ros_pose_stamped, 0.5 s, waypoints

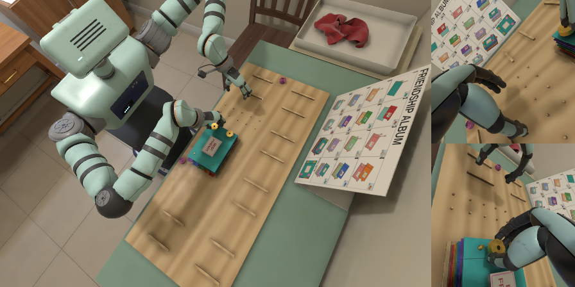R 485 71 881, 0 0 -100, 62 79 0, 20, tips 13 22 105, 18 55 105, 4 54 106. L 493 229 893, 0 0 -100, -100 0 0, 64, tips 13 -1 105, 18 -77 106, 4 -78 105. Base. Camera 739 -164 1551, -29 24 -93, 84 53 -13
right_pose: {position: {x: 0.4850, y: 0.0713, z: 0.8806}, orientation: {x: -0.328, y: -0.945, z: 0.002, w: 0.001}}
right_gripper: {position: 0.0198}
right_thumb: {thumb_x: 0.0126, thumb_y: 0.0222, thumb_z: 0.1046}
right_index: {index_x: 0.0182, index_y: 0.0550, index_z: 0.1054}
right_middle: {middle_x: 0.0037, middle_y: 0.0542, middle_z: 0.1057}
left_pose: {position: {x: 0.4926, y: 0.2288, z: 0.8933}, orientation: {x: 0.707, y: -0.707, z: 0.001, w: 0.001}}
left_gripper: {position: 0.0637}
left_thumb: {thumb_x: 0.0128, thumb_y: -0.0010, thumb_z: 0.1047}
left_index: {index_x: 0.0180, index_y: -0.0771, index_z: 0.1056}
left_middle: {middle_x: 0.0035, middle_y: -0.0775, middle_z: 0.1055}
base: {forward: 0.0000, left: 0.0000, turn_left: 0.000}

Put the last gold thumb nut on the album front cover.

right_pose: {position: {x: 0.4754, y: 0.0780, z: 0.8736}, orientation: {x: -0.328, y: -0.945, z: 0.002, w: 0.001}}
right_gripper: {position: 0.0043}
right_thumb: {thumb_x: 0.0127, thumb_y: 0.0318, thumb_z: 0.1024}
right_index: {index_x: 0.0178, index_y: 0.0499, index_z: 0.1042}
right_middle: {middle_x: 0.0039, middle_y: 0.0492, middle_z: 0.1045}
left_pose: {position: {x: 0.4926, y: 0.2287, z: 0.8934}, orientation: {x: 0.707, y: -0.707, z: 0.001, w: 0.001}}
left_gripper: {position: 0.0643}
left_thumb: {thumb_x: 0.0128, thumb_y: -0.0008, thumb_z: 0.1046}
left_index: {index_x: 0.0180, index_y: -0.0771, index_z: 0.1055}
base: {forward: 0.0000, left: -0.0002, turn_left: 0.000}
